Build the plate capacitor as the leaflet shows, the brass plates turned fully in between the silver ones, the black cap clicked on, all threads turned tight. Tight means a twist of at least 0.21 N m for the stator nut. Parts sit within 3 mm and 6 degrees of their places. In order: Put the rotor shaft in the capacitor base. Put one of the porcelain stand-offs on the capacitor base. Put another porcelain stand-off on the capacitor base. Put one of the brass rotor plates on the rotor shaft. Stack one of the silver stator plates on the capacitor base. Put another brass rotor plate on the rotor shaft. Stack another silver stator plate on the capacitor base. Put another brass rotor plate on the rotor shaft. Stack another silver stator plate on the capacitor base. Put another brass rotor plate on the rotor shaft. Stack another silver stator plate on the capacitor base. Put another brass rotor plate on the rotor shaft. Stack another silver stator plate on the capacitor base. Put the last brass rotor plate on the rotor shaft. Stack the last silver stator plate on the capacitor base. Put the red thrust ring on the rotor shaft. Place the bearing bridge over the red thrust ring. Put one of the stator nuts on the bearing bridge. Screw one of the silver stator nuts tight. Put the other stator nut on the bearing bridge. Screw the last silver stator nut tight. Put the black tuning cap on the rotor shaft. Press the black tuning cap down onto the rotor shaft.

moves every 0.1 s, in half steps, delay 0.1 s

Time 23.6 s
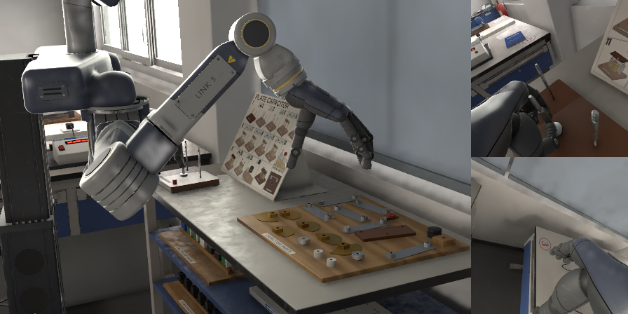C514 R531578535500600500600500496096t515488623i521606624m504606625r487607622l472604602e450576512 L447654830530595509515505401002t517467606i519445608m507455562r490457556l478459551e399632733

L498498499t499511500i498486500m500501505r500502503l500500503
Lt499508499i498487499m500502507r500503504l500501503
Lt500504500m500502507r500502506l501502506
Lm500500506l500501503
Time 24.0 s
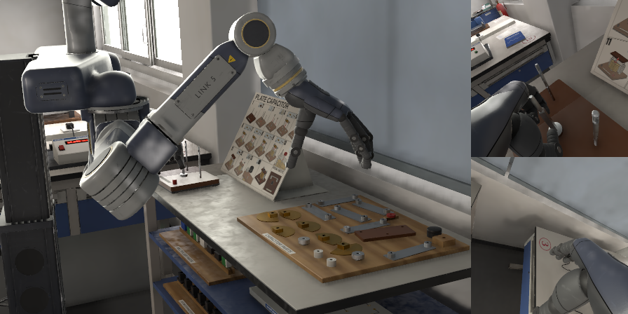C514 R531578535500600500600500496096t515488623i521606624m504606625r487607622l472604602e450576512 L447654830531595509515505401017t516477606i517433608m507456567r490459559l478459553e399632733

Li500499500m500500505r500500502l500500503
Lr500500502l500500502
L498494499r500500502
L498468499r500500502
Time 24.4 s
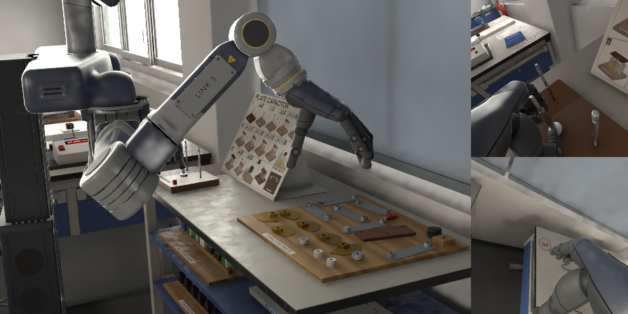C514 R531578535500600500600500496096t515488623i521606624m504606625r487607622l472604602e450576512 L447654830531595509515505401018t517477607i517430607m507457574r490460563l478460557e399632733

L498438499r500500502l501500501
L500410500r500500502e493470532
L504400495l500500501e492464538
L525416472500506500500e500476526
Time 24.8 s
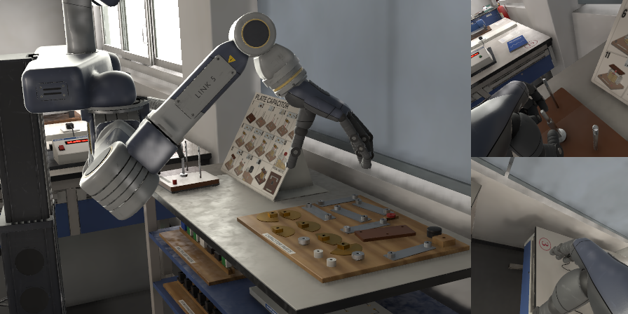C514 R531578535500600500600500496096t515488623i521606624m504606625r487607622l472604602e450576512 L447642830531595509515505401018t517477607i517430607m507457574r490460565l479460559e399628738

L551444443500510500500e509494508
L566472428500514500500e513508495
L573492422498518499500e516516489
L574502419498518499500e519518486
